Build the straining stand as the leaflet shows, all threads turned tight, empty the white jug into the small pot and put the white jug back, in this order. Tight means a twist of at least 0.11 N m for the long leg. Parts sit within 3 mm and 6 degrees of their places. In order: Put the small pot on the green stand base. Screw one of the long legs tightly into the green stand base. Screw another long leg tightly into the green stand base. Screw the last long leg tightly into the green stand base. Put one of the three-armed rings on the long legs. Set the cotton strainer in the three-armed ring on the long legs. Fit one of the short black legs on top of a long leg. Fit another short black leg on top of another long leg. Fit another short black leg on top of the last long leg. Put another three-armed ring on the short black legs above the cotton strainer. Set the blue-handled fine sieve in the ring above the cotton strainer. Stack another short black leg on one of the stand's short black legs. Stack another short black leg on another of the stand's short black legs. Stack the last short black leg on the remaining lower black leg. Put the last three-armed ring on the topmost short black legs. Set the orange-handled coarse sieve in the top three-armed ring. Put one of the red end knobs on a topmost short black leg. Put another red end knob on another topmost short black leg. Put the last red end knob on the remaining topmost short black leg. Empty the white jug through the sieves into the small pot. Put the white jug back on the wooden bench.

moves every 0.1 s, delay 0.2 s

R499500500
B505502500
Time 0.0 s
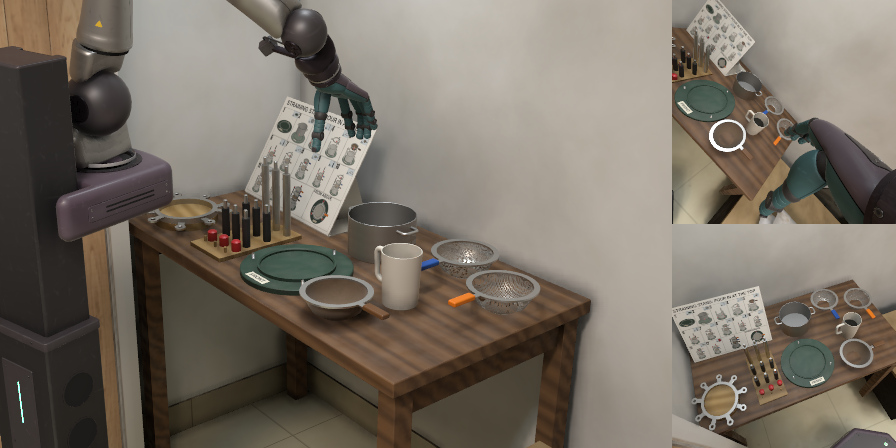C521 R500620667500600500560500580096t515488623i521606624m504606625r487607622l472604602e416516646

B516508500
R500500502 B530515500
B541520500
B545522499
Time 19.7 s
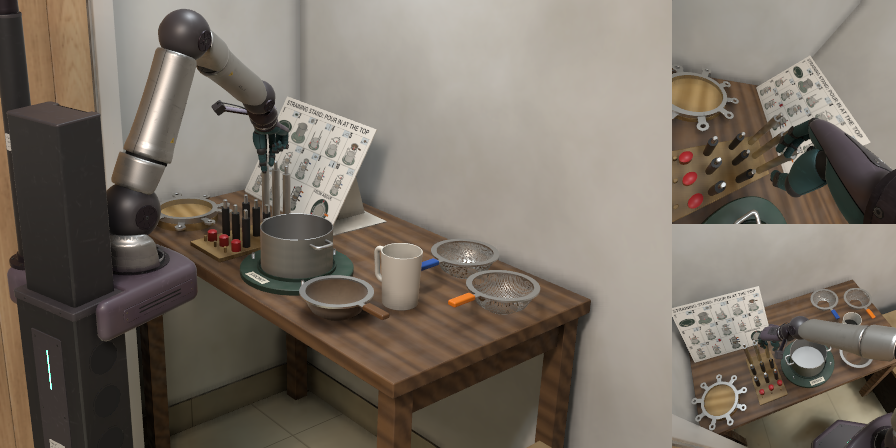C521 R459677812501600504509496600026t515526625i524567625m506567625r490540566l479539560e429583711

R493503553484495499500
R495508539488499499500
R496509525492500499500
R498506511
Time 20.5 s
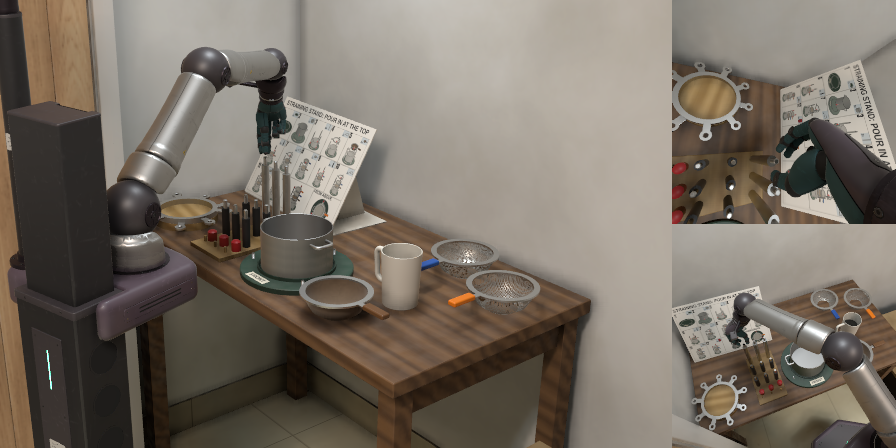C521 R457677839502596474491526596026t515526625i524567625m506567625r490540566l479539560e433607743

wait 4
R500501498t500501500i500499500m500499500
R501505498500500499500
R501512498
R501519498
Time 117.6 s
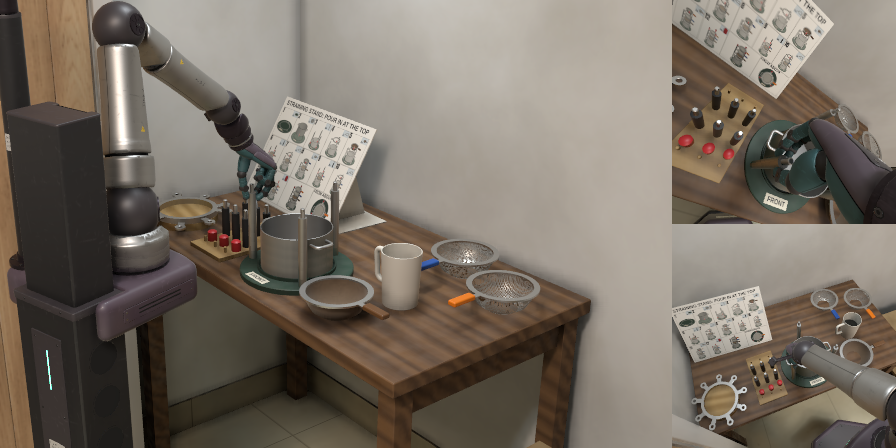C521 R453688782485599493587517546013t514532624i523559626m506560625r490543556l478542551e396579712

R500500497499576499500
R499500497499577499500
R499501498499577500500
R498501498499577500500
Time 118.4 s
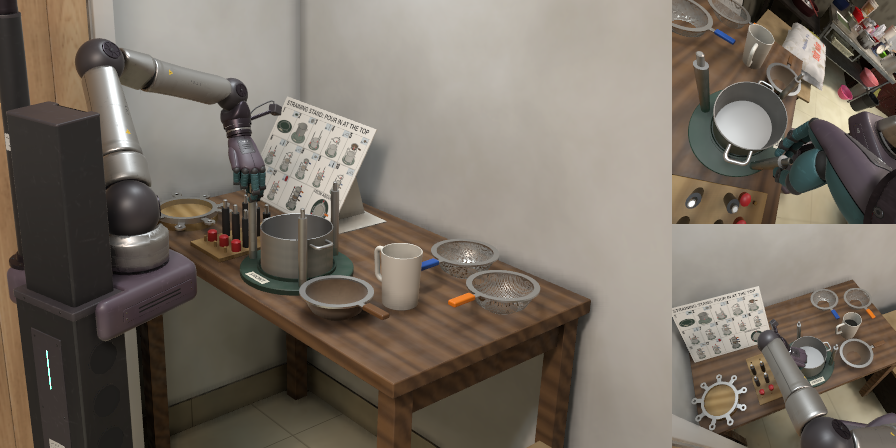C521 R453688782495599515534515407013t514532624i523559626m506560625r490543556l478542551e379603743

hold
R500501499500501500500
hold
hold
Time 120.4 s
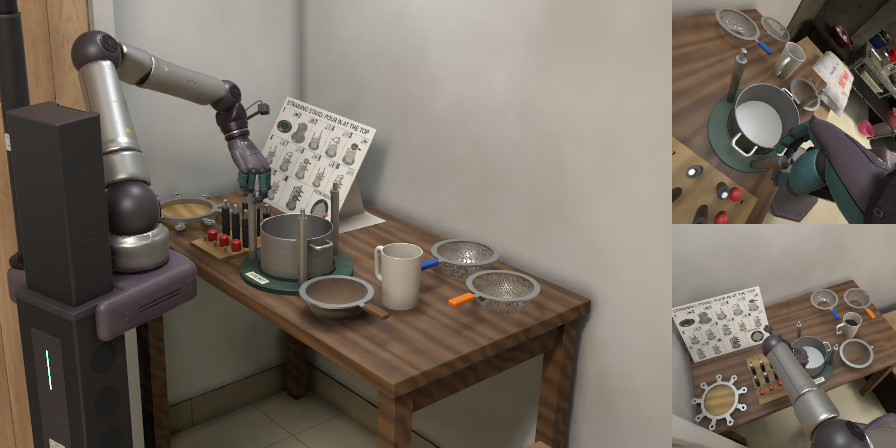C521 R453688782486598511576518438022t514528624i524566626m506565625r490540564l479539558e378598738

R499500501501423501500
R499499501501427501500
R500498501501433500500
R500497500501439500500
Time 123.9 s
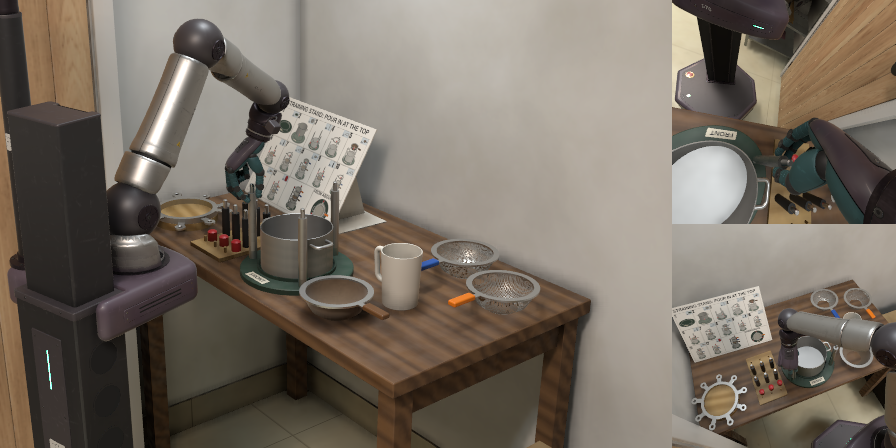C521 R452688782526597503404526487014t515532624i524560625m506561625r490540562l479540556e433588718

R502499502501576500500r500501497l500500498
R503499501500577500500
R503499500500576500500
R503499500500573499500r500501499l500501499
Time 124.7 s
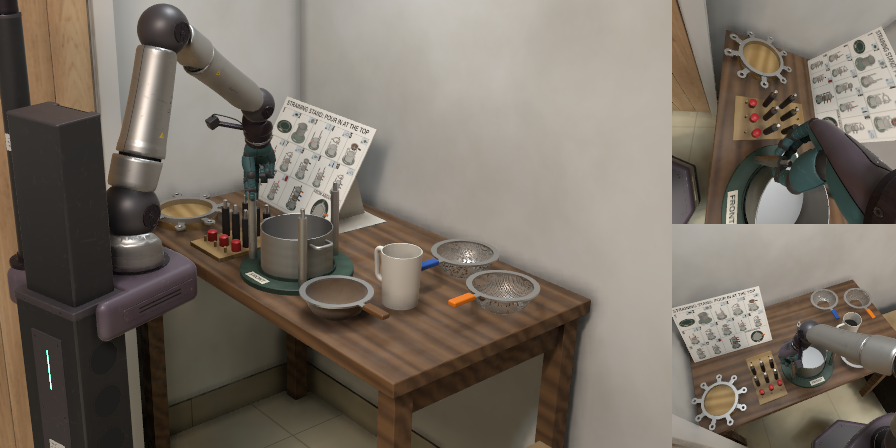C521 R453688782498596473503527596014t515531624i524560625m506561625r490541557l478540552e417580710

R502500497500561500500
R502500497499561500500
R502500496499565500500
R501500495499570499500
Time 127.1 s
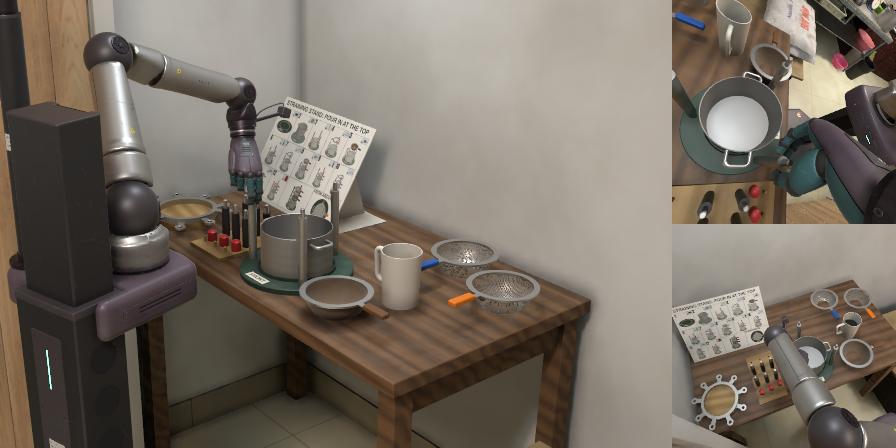C521 R453688782495597525520526405022t514527625i524563626m506565626r490542556l478541551e384599741

R500499499500489500500r500499505l500499506
R502499499500466500500l500499504
R502499500500443500500r500500502l501499504
R503499500500430500500r500500502
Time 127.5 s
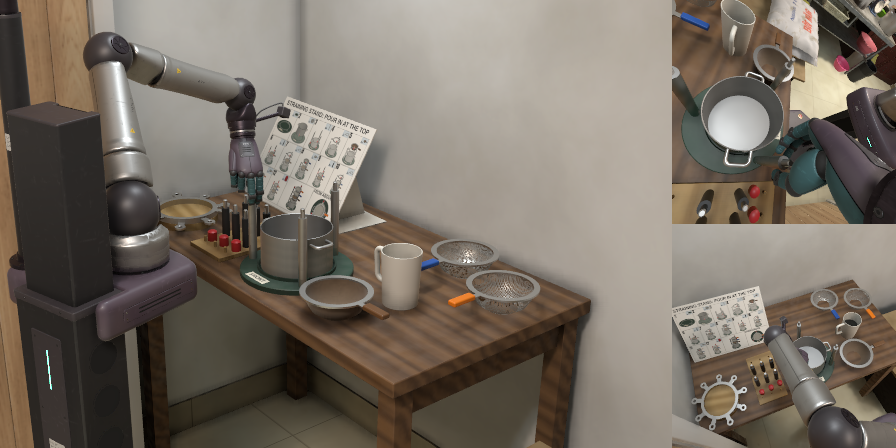C521 R453688782494597525526526407022t515528624i524565626m506565626r490540562l478540556e384599741

R502499501500425500500r500500502
R502499502500424500500r500500502l500500501
R501499502500423500500r500500502
R500499503501423499500
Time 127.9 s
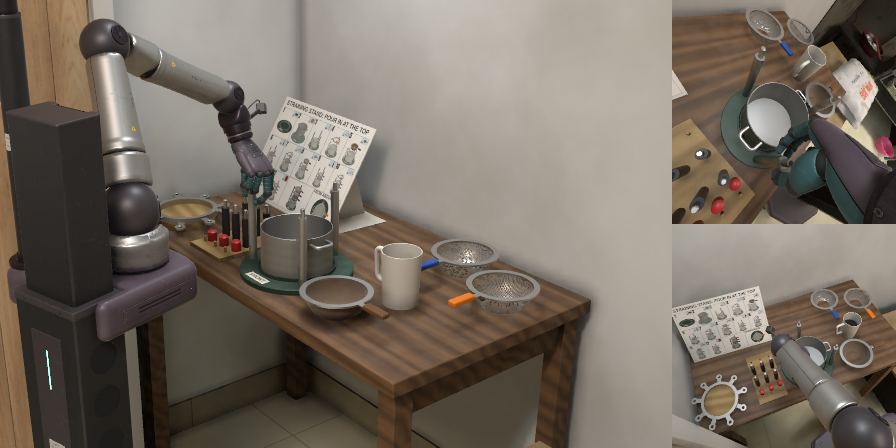C521 R453689782477596513584527453022t515528625i524565626m506565626r490540564l479539559e385591731

R499499502501425499500r500500501
R499498502501430499500
R499498501501435499500
R499498501501438499500
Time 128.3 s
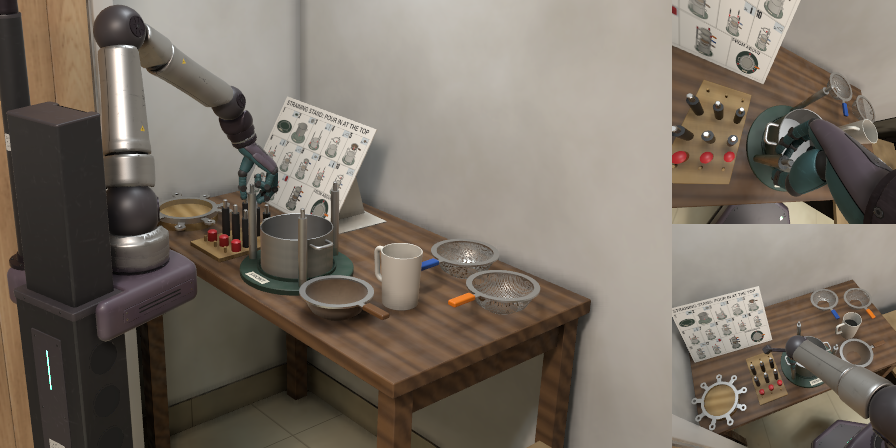C521 R453689782475596490589527536022t515528625i524565626m506565626r490540566l478539560e395582718

R499498500501439500500
R498498500501438500500
R498498500501436501500
R497498500502434501500e533505500
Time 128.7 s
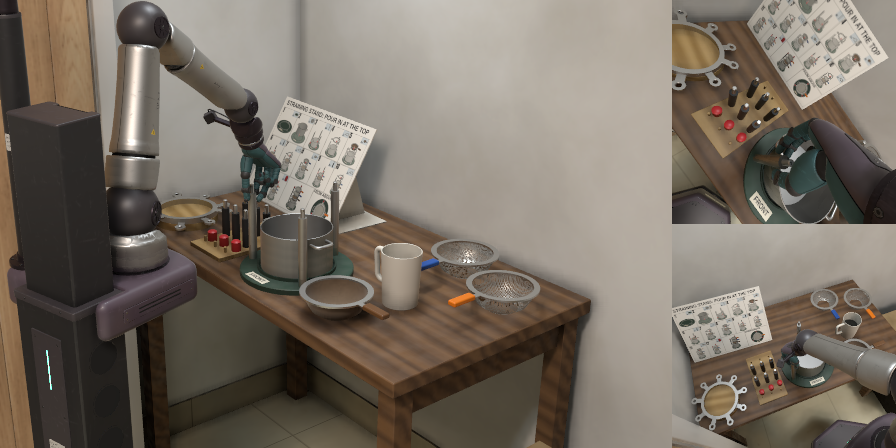C521 R453689782488596475543527586022t515528625i524565626m506565626r490540566l478539560e408579711

R497499499501430501500
R497499499501427502500
R497499498501425502500
R498499497501424502500
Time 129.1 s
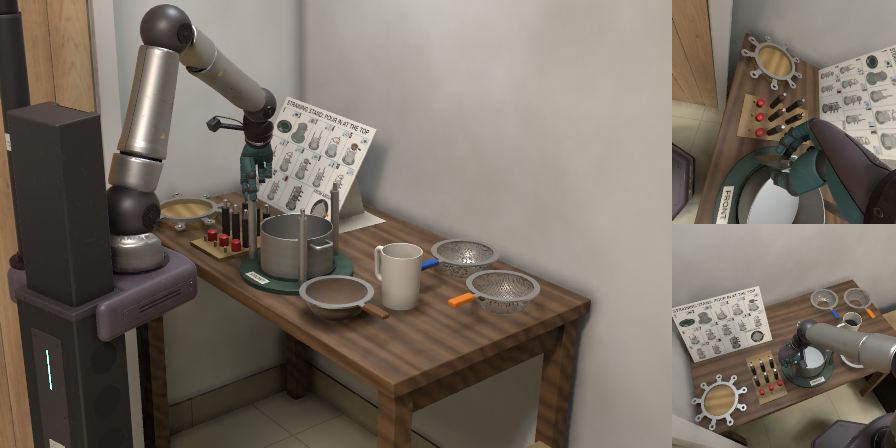C521 R452689782509596474469528591022t515528625i524565626m506565626r490540566l478539560e419580710

R498499495500423501500
R499499495500423501500
R500499495500424501500e516515518
R501499495499430501500
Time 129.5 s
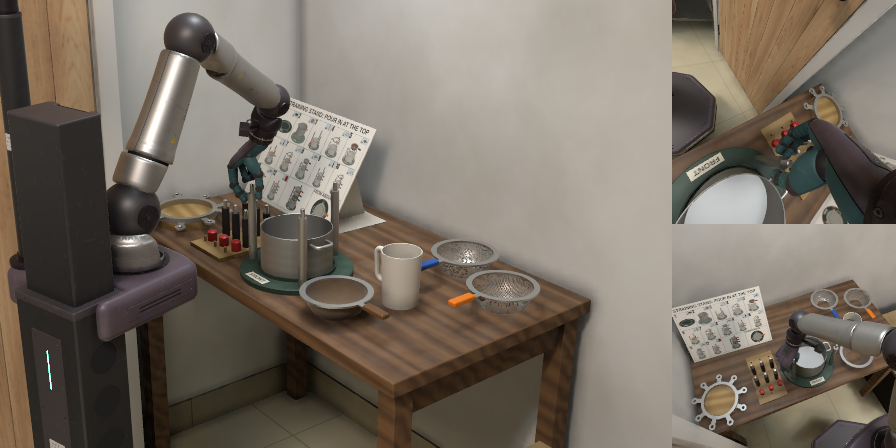C521 R452688782525596491410527533022t515528625i524565626m506565626r490540566l478539560e430585714

R501500497499451501500
hold
R500500498500491500500
R500499499
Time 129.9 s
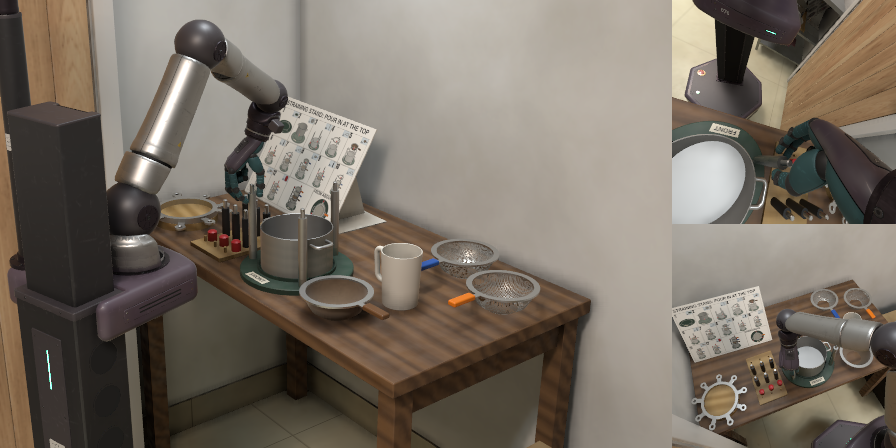C521 R452688782524597509410526465022t515528625i524565626m506565626r490540566l478539560e434589719

hold
Rt500502500i500498500m500498500
Rt500506500i500494500m500494500
hold
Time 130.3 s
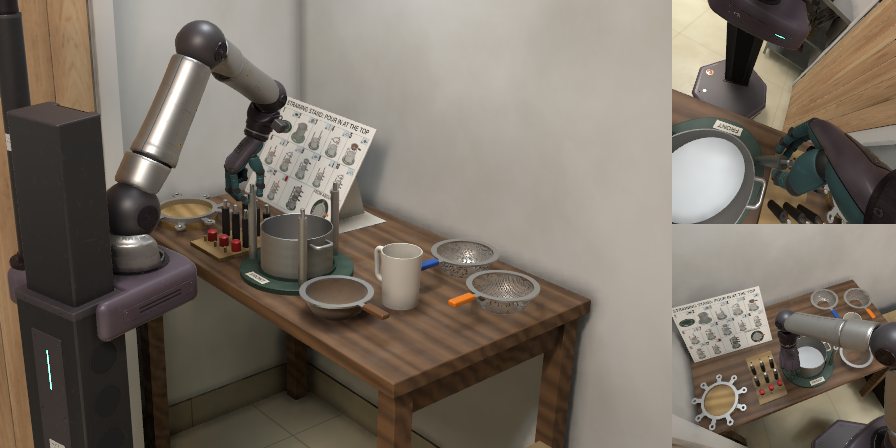C521 R452688782524597510412526461022t515528625i524565626m506565626r490540566l478539560e434589719

Rt500501500i500494500m500494500
Rt501505498i499498499m500498498
Rt501510497i499497498m500496497r500500498l501500498
Rt502515496i498496498m499495497r500500497
R500499499500516500500t501513496i499495498r500500497l501500497
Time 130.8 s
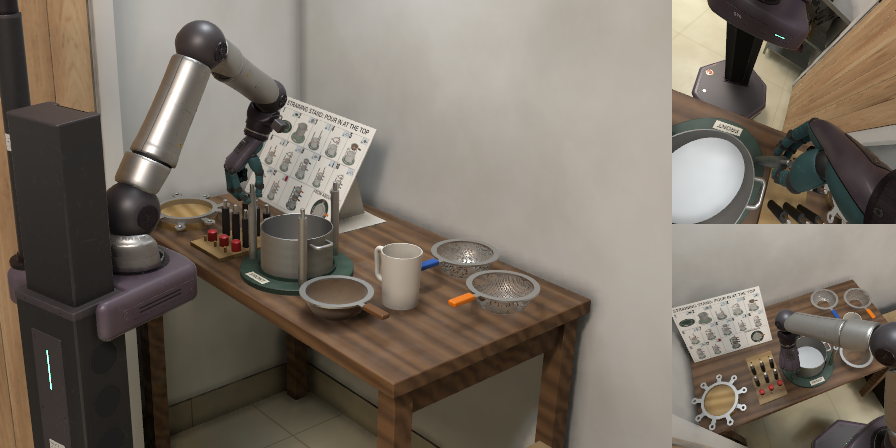C521 R452688782524597510412526461016t515530625i524560626m507561626r490540566l478539560e434589719

R499499500500540500500r500500497
R499499502500561500500r500500497l501500497
R500499502500571500500r500500497
R501499502500575500500
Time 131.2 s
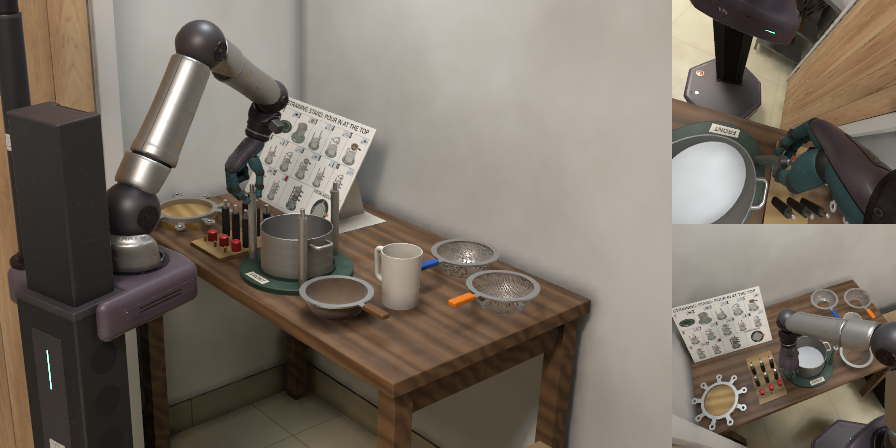C521 R452688782525597506406526476014t514532624i524561625m506562625r490540562l479539557e434589719

R501499502501576500500r500501497l500500498
R502499502501577500500
R503499501501577500500
R503499501501574500500r499501498l500501499
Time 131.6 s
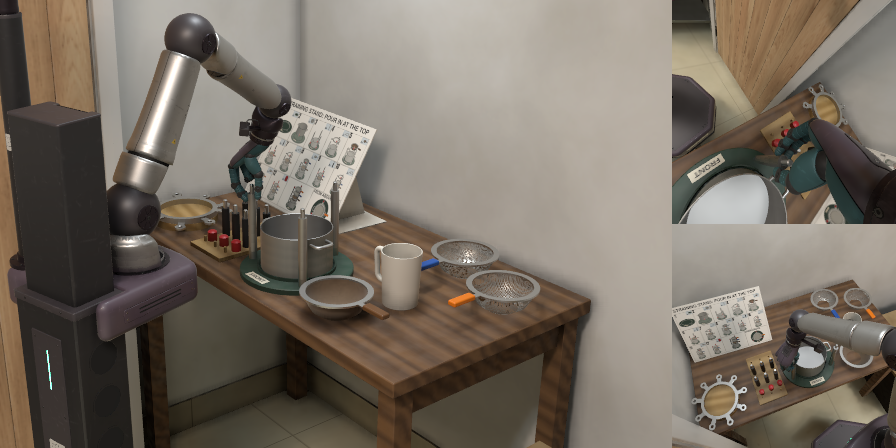C521 R452689782521596484420527554014t514532624i524561625m506561625r490540559l479539554e429584714

R503499500501571499500e464490495
R503499499500568499500
R503499499500565500500i499495499r500502499l500501499
R503499498501563500500
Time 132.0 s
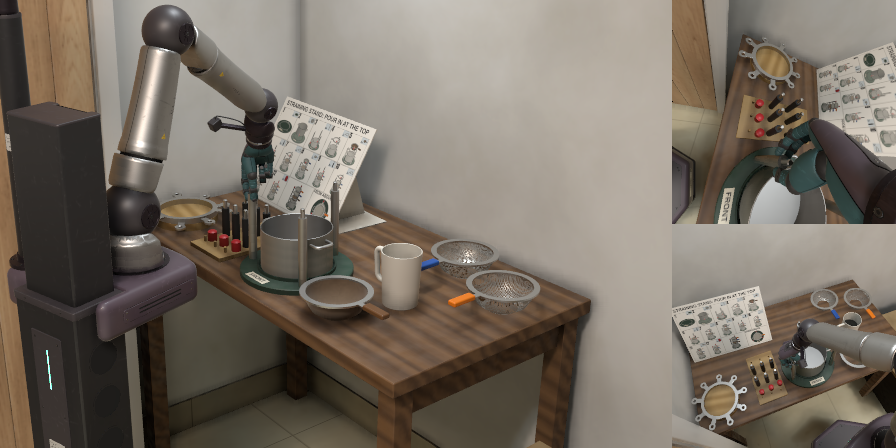C521 R453689782502596474491526596014t514532624i524561625m506561625r490541557l479540552e419580710

R502499498501561499500
R502499497500561499500
R502499497500563500500
R502500496499568500500e457515529
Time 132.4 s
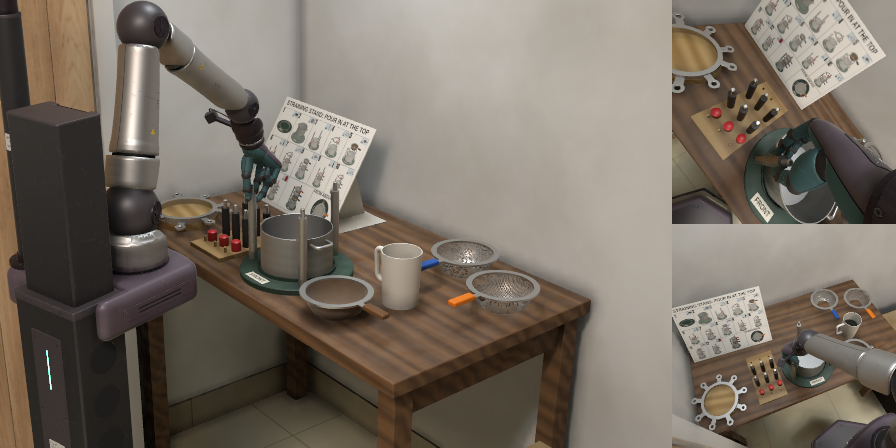C521 R453689782483596480558526577014t514532624i524561625m506561625r490543556l478541551e407579711

R502500496499573500500e456520535
R501499495499576499500
R500499495499577499500
R499499495499577500500
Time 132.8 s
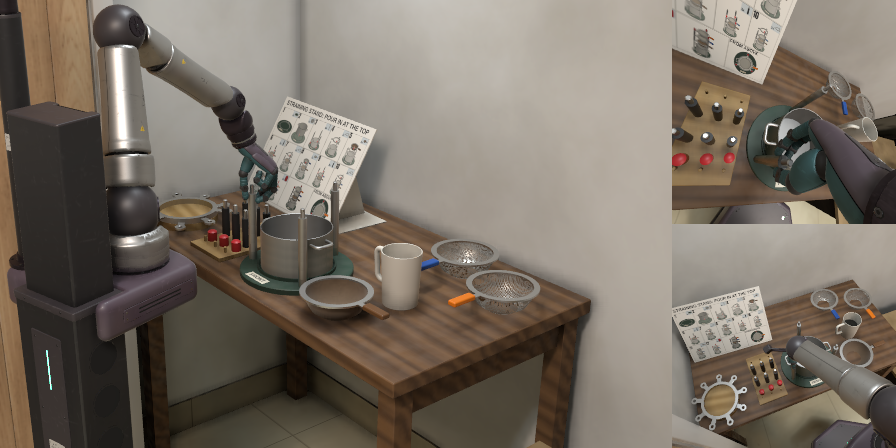C521 R453689782473596497595527514014t514532624i524560625m506561625r490543556l478541551e393583720

R498499496500577500500t503511497i498495498
R498500496500577500500
R497500497500567501500
R498500498499544501500
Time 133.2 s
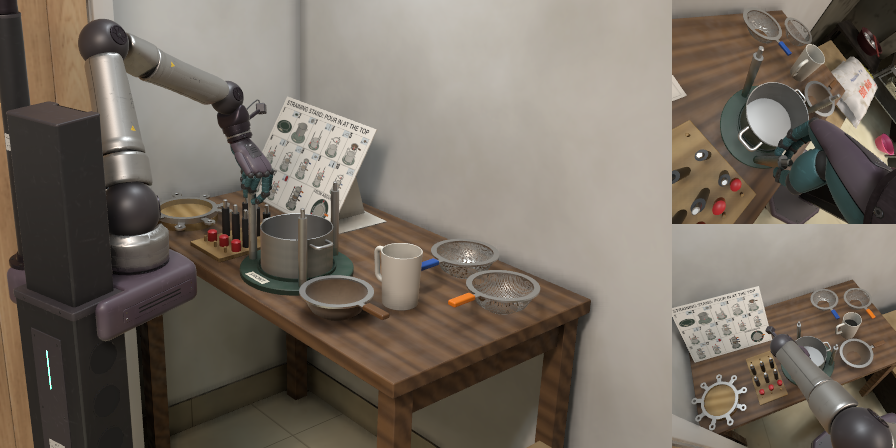C521 R453689782482597519571526434014t513532624i524560625m506561625r490543556l478541551e384592733

R499499498500522502500
hold
hold
hold
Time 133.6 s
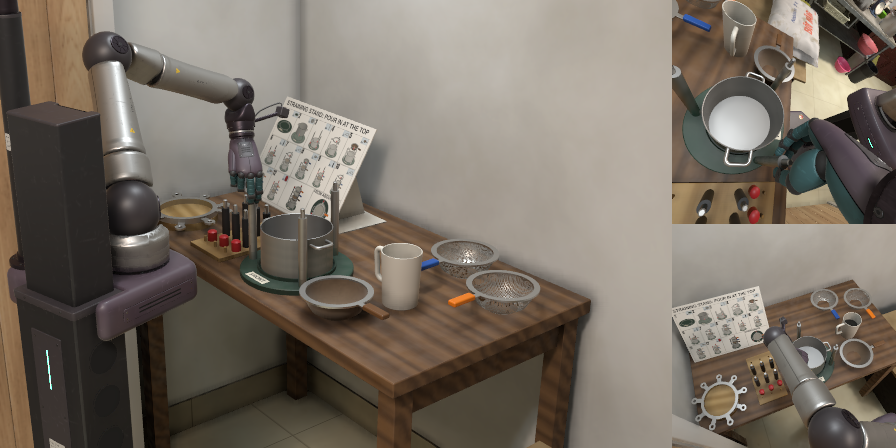C521 R453689782496597525522525406014t514532624i523561625m506561625r490543556l478541551e383599741

Rt503510497
Rt501504499i500498499m500498499
R500499498500500500500t500499500i500501500m500501500
Rt500497500i500503500m500503500
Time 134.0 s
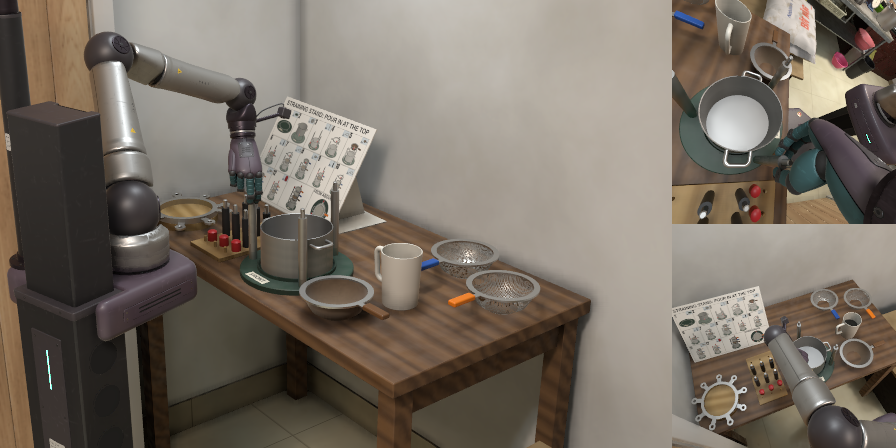C521 R453689782495597526520526405014t514532624i523561625m506561625r490543556l478541551e384599741

Ri500503500m500504500
hold
R500500499500498500500
R501500500500480500500
R503500500500456500500
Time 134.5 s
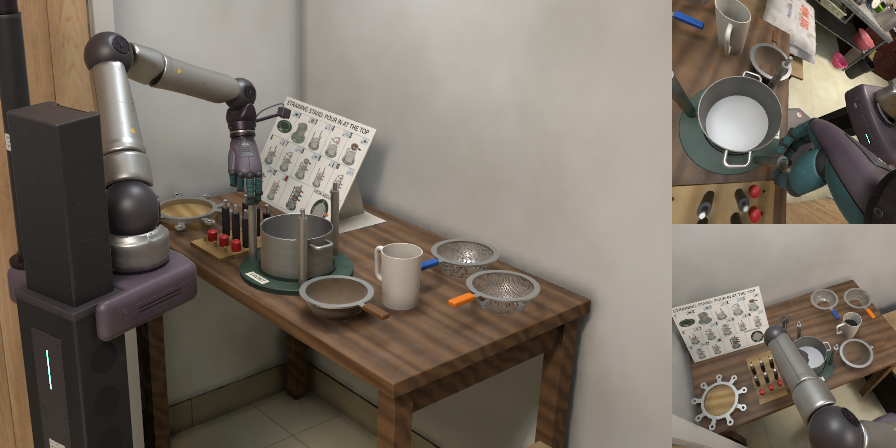C521 R453689781495597525520526405021t514528624i524564625m506565625r490543556l478541551e384599741

R503499500500436500500r500498502l500499502
R503499501500427500500t501500500i500501500r500498506l500499503
R502499502500424500500r500500505
R501499502500423500500r500500503l501498503
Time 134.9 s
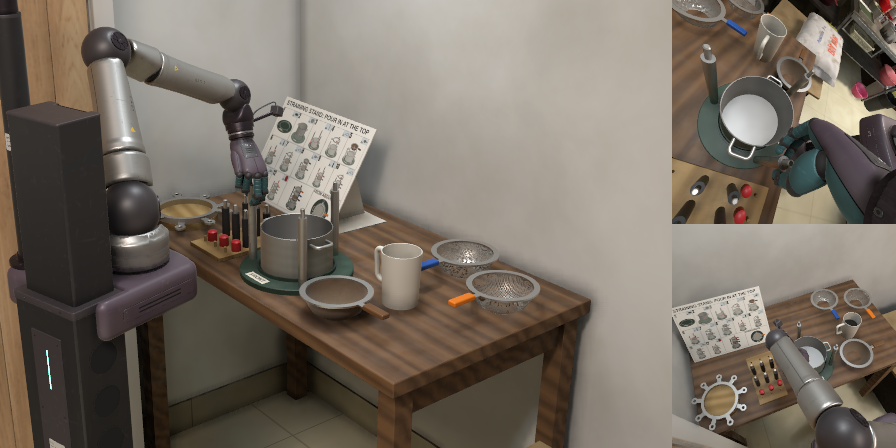C521 R453689782485597522555526420021t514529624i524564625m506565625r490542556l478541552e384595736

R500499502501423500500m501500500r500500502l501498503
R500499502501424499500r500500502l501499503
R499498502501428499500r500500502
R499498502501432499500r500500502l500500502
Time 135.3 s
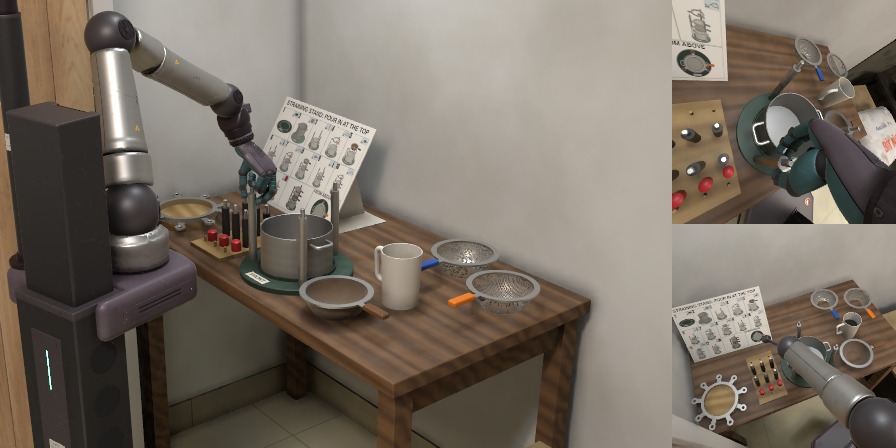C521 R453689782473596502596527492021t515529624i524565625m506565625r490541562l479539556e391585723

R499498502501436499500r500500502
R499498501502438500500
R499498500502439500500r500499501l500501501
R498498500501438500500r500499501
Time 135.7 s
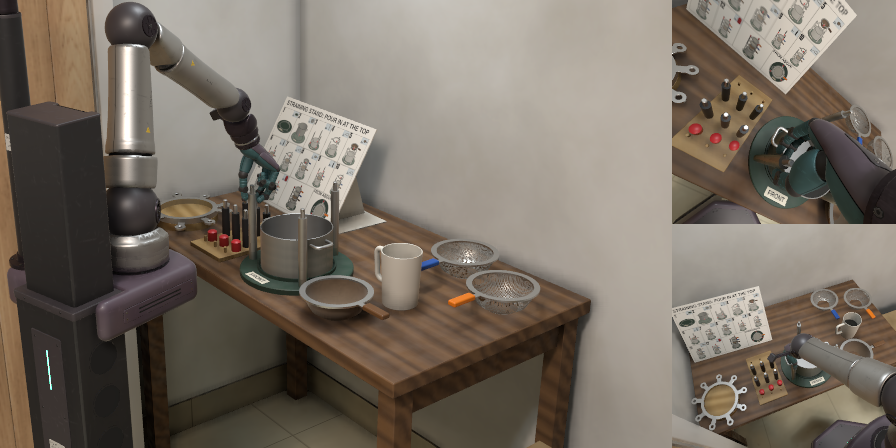C521 R453689782480596481571527565021t515529624i524565625m507565625r490541565l479538558e403580713

R498498499501436500500e533504497
R497498499501432501500
R497499499501428502500
R497499498501426502500
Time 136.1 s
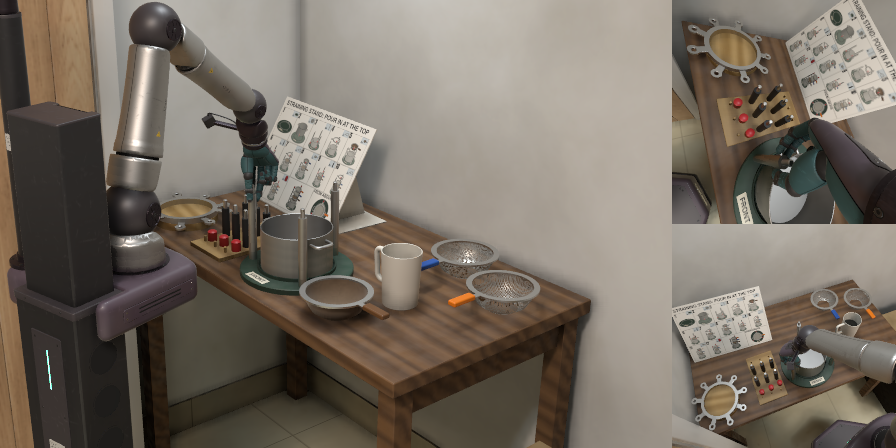C521 R453689782498596473510527596021t515529624i524565625m507565625r490540566l478539559e415579710

R498499497501425502500
R498499496501424501500
R499499496500423501500
R499499496500423501500e519515519
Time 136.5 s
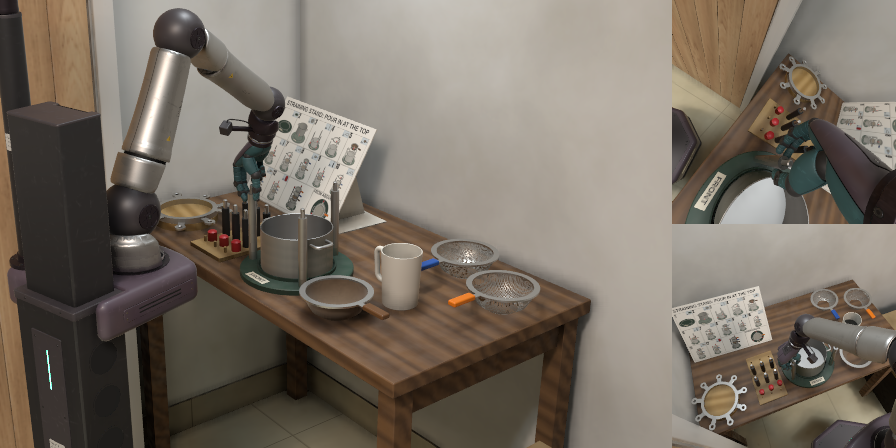C521 R452689782518596480435527571021t515529624i524565625m507565625r490540566l478539559e426583712

R500499496499424501500
R500499496499437501500
R500499497499461501500
hold
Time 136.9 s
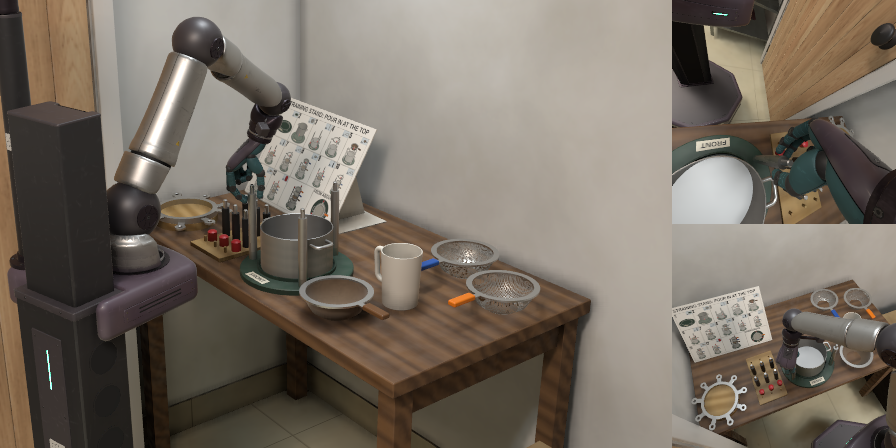C521 R452689782527596502404527493021t515529624i524565625m507565625r490540566l478539559e433587717

R500500499500495500500
hold
hold
Rt500505500i500496500m500495500
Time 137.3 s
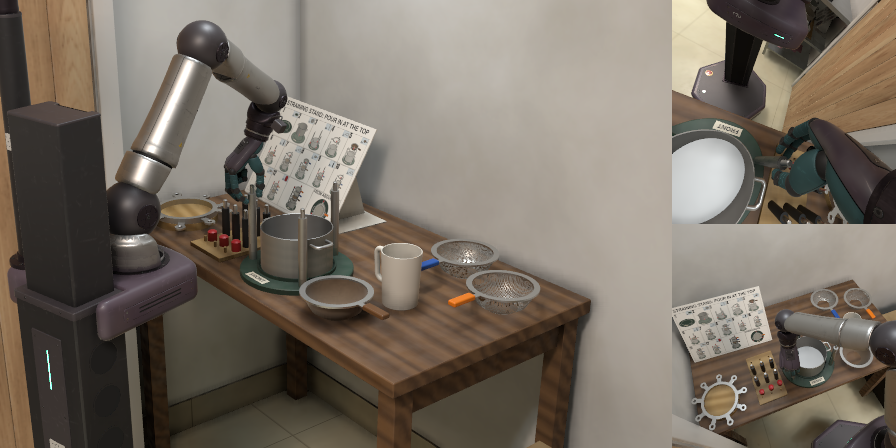C521 R452689782524597510412526461022t515528624i524565625m507565625r490540566l478539559e435589719

hold
Rt500502500i500496500m500495500
R500499498t500499500i500496500m499500500
Rt501507498i500498499m499497498
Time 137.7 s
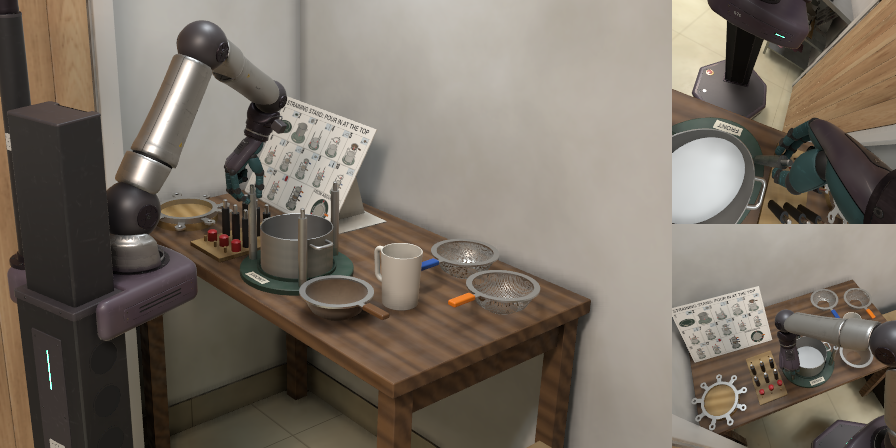C521 R452689782524597510412526461017t514530625i524562625m507561626r490540566l478539559e435589719

Rt502519494i499494497m499492496r500500497l501500498
Rt503522493i498493497m500491496
R500499499r500500497l501500497
R500499499500504500500m500490496r500500497
R500499500500525500500t502520493r500500497l501500498
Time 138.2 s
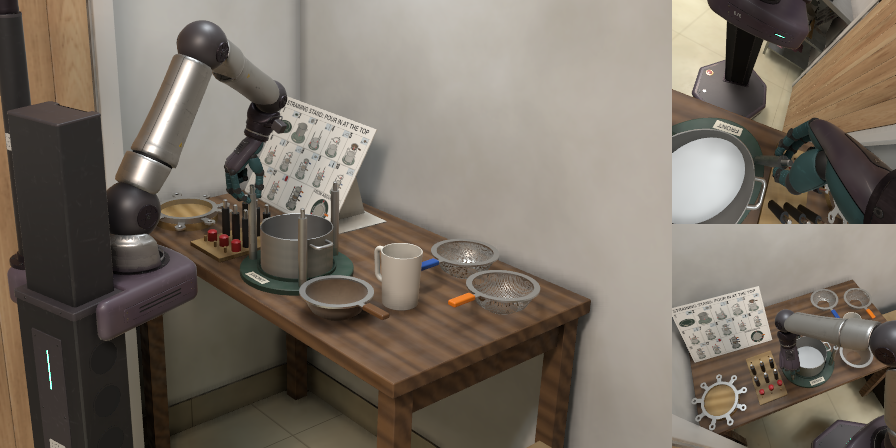C521 R452689782524597510412526461014t515532624i523560624m506561625r490540563l479539558e435589719

R499499501500549500500r500500497l500500498
R500499502500566500500
R500499502500573500500t502522492i499492497m500489495r500500497l500500498
R501499502500576499500t503525491i499490497m500487495l500501498
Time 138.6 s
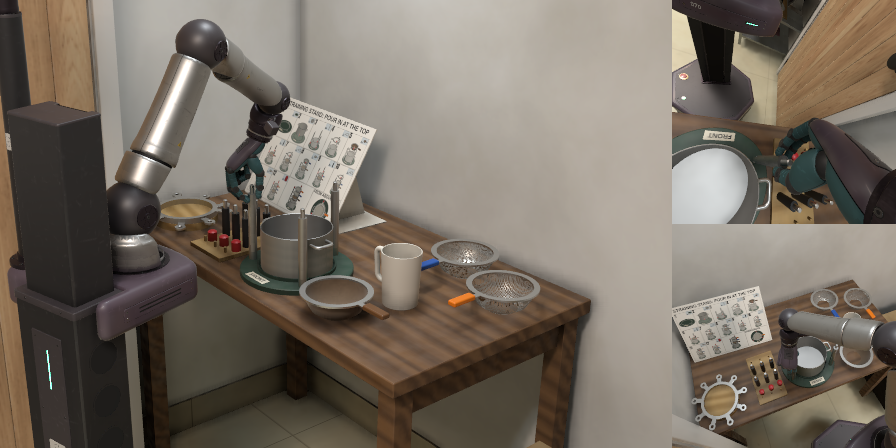C521 R452689782526597501404526492013t515532624i523560625m506561625r490540560l479539555e434588718

R502500502500577499500t503527489i498489496m500486494r500501498l500501498
R502500501501577499500
R503500500501576500500m499486493r499501499l500501499
R503500499501574500500r499501499l500501499e464489492
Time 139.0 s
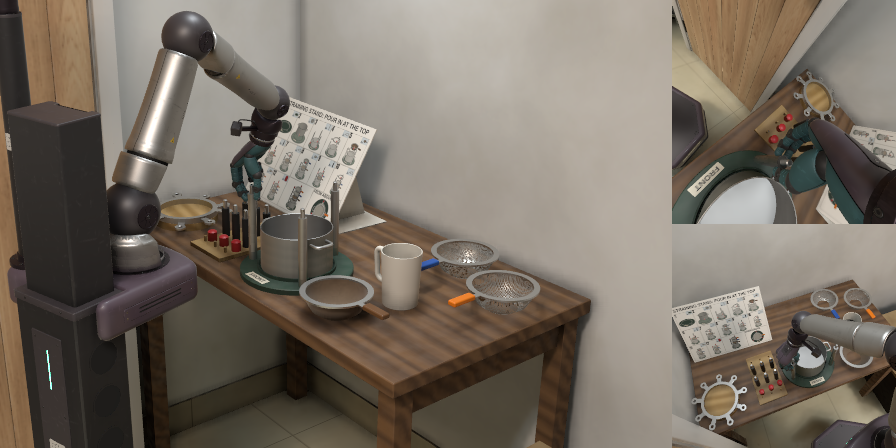C521 R453689782518596480433527569013t515532624i524560624m507561625r491541557l479540552e429584713

R503500499500571500500
R502500499500567499500
R502499498500564499500r500502499l500501499
R502499498500562499500
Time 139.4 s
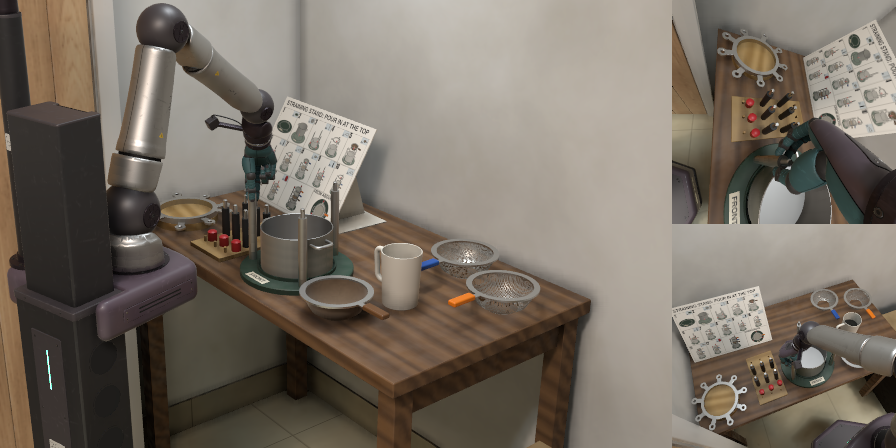C521 R453689782497596474508526596013t515532624i524560624m506561625r490541557l478541551e418580710

R502500497500561500500
R502500497500561500500
R501500497499565500500e457511525
R501500496499570499500
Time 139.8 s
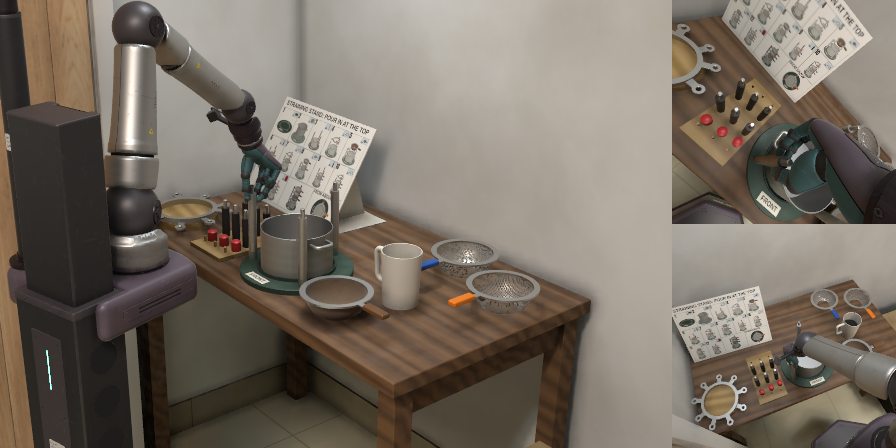C521 R453689782480596483570526567013t515532624i524560624m506561625r490543556l478542551e406579712

R500499496499574499500
R500499496499576499500
R499499496499577500500
R499499496499577500500
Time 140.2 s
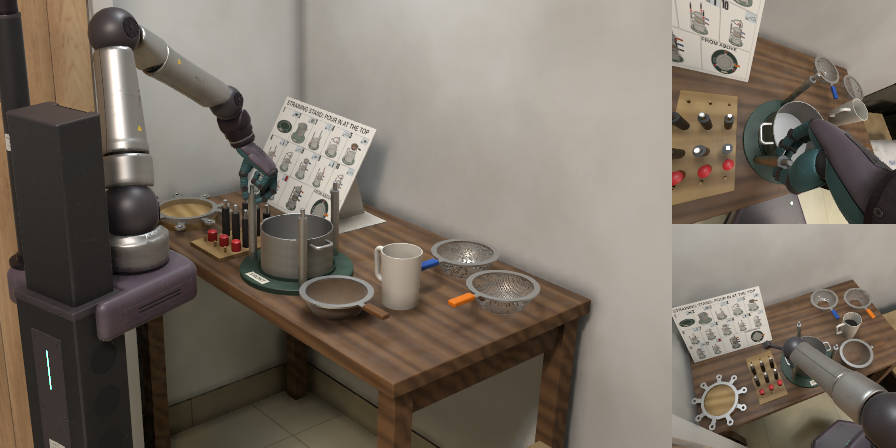C521 R453689782474596503596526495013t515532624i523560624m506561625r490543556l478542551e392583721

R498499496499577500500
R497500496499576501500
R497500496500558501500
R497499497500534501500t511527490i499493498m498484493
